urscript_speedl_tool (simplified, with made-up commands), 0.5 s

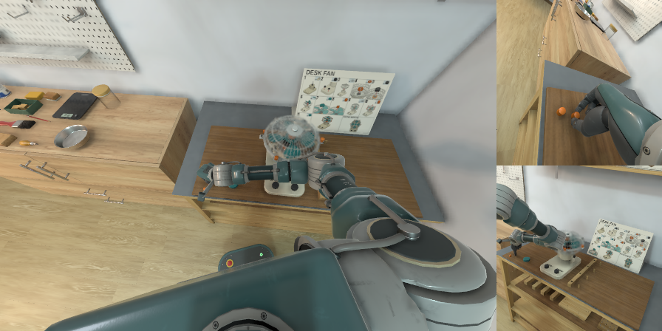R -183 698 311, -4 100 5, -80 -6 59, 3, tips 15 34 124, 16 60 125, 6 44 74, -10 40 65, -21 39 59. Base. Head -14 60. Camera 724, 0 87 49, 100 0 0

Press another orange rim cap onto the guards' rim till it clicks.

speedl(in_tool([-0.005, -0.001, -0.021, 0.00, 0.00, 0.02]), a=5)
rq_move(254)
set_thumb([0.000, 0.010, -0.004])
set_index([0.001, -0.010, -0.003])
set_middle([0.000, 0.001, -0.007])
set_ring([0.000, 0.000, -0.008])
set_little([0.001, 0.001, -0.005])
set_base([0.000, 0.000, 0.000])
set_head([0.00, 0.00])
